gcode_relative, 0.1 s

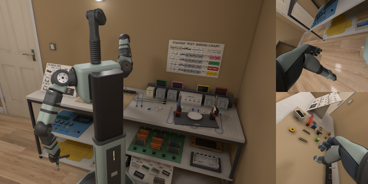R 437 -346 928, 1 1 -100, 97 26 1, 26, tips 13 20 105, 20 59 105, 5 59 105, -8 34 55. L 167 303 528, 1 -2 -100, -100 0 -1, 81, tips 13 10 103, 18 -89 104, 3 -90 105, -11 -90 102. Base. Camera -1066 455 1620, 75 -52 -40, -56 -83 3

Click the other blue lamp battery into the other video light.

T1 G91 G1 X18.5 Y19.3 Z-2.0 A0.1 B0.2 C3.5 S25.8
T2 G91 G1 X0.1 Y0.4 Z-0.2
